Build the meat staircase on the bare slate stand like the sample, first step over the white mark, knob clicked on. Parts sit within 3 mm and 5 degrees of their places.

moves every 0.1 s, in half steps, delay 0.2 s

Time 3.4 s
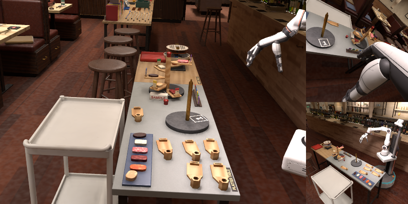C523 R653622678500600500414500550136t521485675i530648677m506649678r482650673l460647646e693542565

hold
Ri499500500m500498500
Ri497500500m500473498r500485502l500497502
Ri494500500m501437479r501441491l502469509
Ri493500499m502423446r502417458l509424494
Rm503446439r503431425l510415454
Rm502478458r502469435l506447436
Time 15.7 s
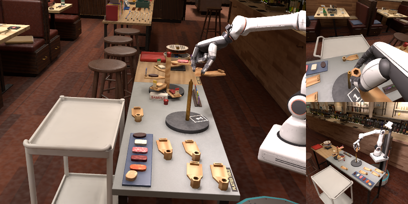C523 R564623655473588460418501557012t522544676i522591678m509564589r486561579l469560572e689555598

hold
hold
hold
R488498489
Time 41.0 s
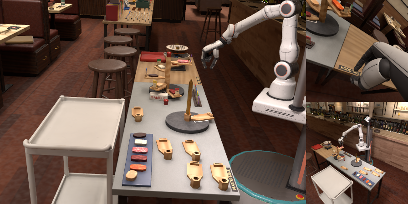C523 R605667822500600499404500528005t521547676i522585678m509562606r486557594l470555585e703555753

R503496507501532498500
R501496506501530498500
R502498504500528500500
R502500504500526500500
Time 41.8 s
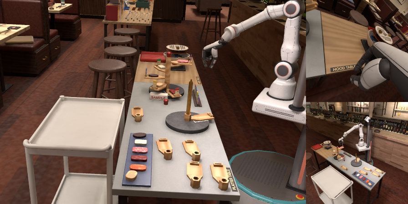C523 R606667825500600500425500567005t521547676i522585678m509562606r486557594l470555585e705555750

R503498507501536498500
R503498510501536498500
R504500508501536498500
R505502506501538498500
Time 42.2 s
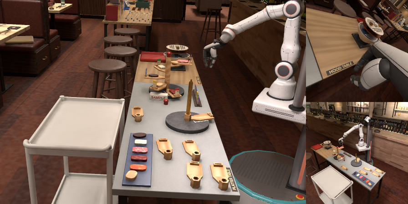C523 R606666826500600500444500583005t521547676i522585678m509562606r486557594l470555585e704555750

R505500506501538498500
R503500507500538500500
R504502508500538500500
R504502508500538497500
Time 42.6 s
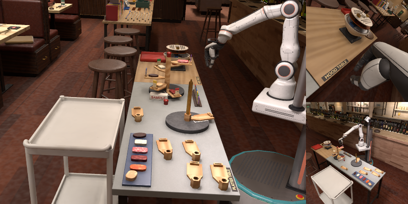C523 R607666828500600500470500595005t521547676i522585678m509562606r486557594l470555585e701555751

R505502506500536497500
R504502505500536497500
R505502506501538498500
R504500508500538500500
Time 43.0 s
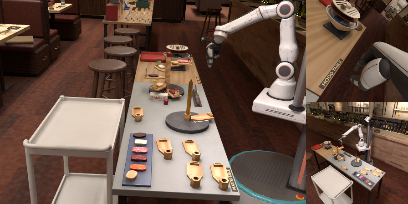C523 R607667830500600500498500600005t521547676i522585678m509562606r486557594l470555585e695556753

R504500508498536499500
R504502508500536497500
R504502508500536497500
R505502506500536500500
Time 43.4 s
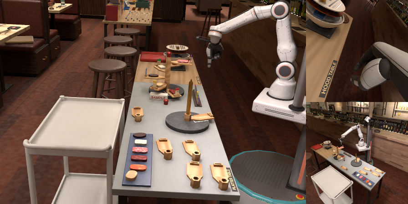C523 R608667831499600500526500596005t521547676i522585678m509562606r486557594l470555585e688558756

R505502506500536500500
R504502508498536499500
R504500508498536499500
R504500508500536500500
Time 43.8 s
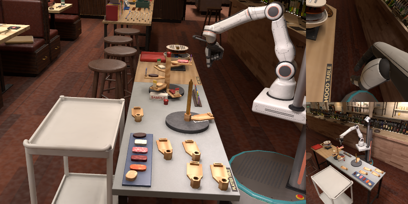C523 R609668833500600500552500585005t521547676i522585678m509562606r486557594l470555585e681561760

R504500508501536498500
R506502509500536497500
R506502509498536499500
R506502509500538500500
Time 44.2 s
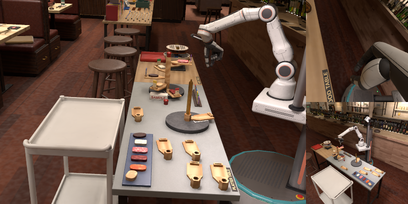C523 R609668835500600501574500567005t521547676i522585678m509562606r486557594l470555585e673565764

R504500508500538500500
R504500508500536500500
R506500509500536500500
R506502509500536500500
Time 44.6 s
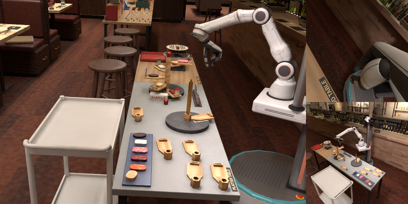C523 R610668836500600500590500543005t521547676i522585678m509562606r486557594l470555585e667570770

R504502508498536499500
R504500508497536500500
R503500510499536502500
R504500508500530500500
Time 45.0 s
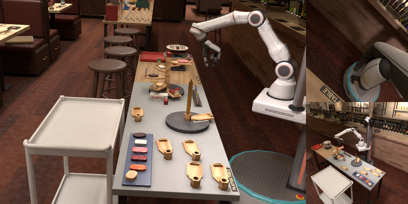C523 R611669838501600500599499513005t521547676i522585678m509562606r486557594l470555585e662576777

R504502505500522500500
R503500502500512500500
hold
hold
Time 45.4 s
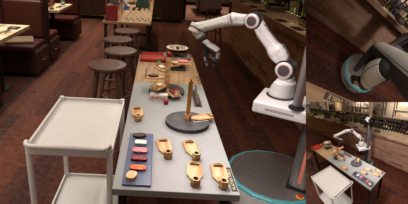C523 R611669840500600500600500493005t521547676i522585678m509562606r486557594l470555585e660579780

hold
B498504500
B492515500
B485529500
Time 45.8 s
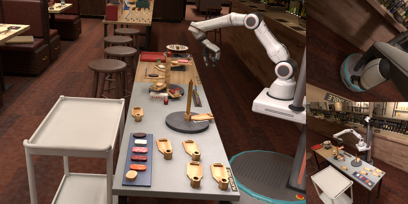C523 R611669840500600500600500492005t521547676i522585678m509562606r486557594l470555585e660579781

B479540499
B476545499
B477542500
B481534500
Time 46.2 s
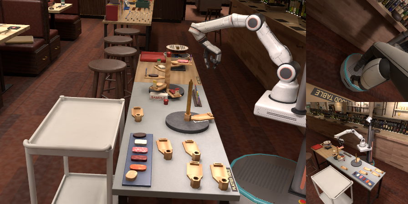C523 R611669822500600500600500491005t521547676i522585678m509562606r486557594l470555585e659579763

R500500503 B489520500
hold
hold
hold
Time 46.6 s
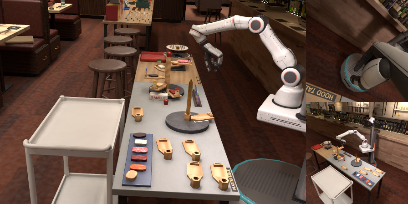C523 R610669810500600501600500492005t521547676i522585678m509562606r486557594l470555585e659579751

hold
hold
hold
hold
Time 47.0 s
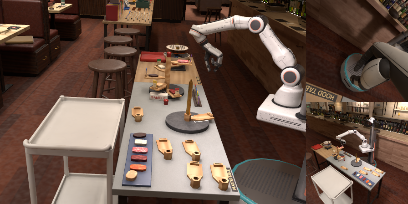C523 R610669811500600500600500492005t521547676i522585678m509562606r486557594l470555585e659579752

R502506504500512500500
R501514506500526500500
R499518504500532500500
R497516500500534500500
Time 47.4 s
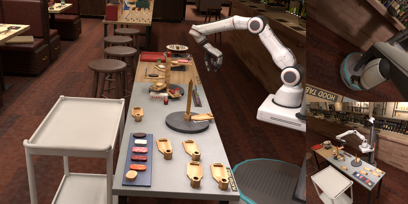C523 R610671812501600500598499482005t521547676i522585678m509562606r486557594l470555585e658582754

R497516500500536500500
R497516500499536502500
R496516499499536502500
R496516499500536500500
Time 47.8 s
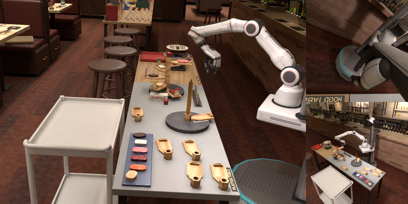C523 R609674812501600500591499459005t521547676i522585678m509562606r486557594l470555585e656586758

R496514499500534500500
R497512500500534503500
R499512502500536503500
R499512504499536502500
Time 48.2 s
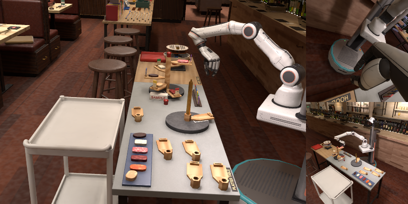C523 R608678812501600500577499436005t521547676i522585678m509562606r486557594l470555585e655591763

R500510507499536502500
R503510510500534503500
R509510516502534501500
R511508522502534501500
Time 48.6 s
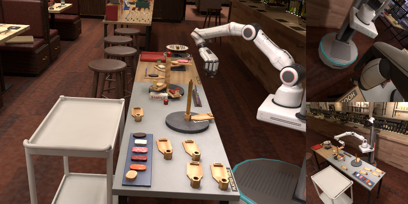C523 R608681813501600500556499417005t521547676i522585678m509562606r486557594l470555585e656594767

R513508524500524503500
R514510522499514502500
hold
hold
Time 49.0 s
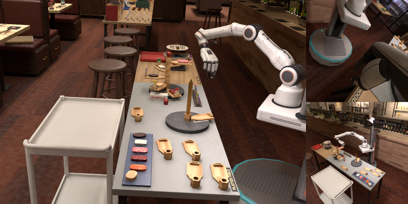C523 R610683818501600500538500407005t521547676i522585678m509562606r486557594l470555585e659596772

R501496498502500501500
hold
hold
R504492498500486500500
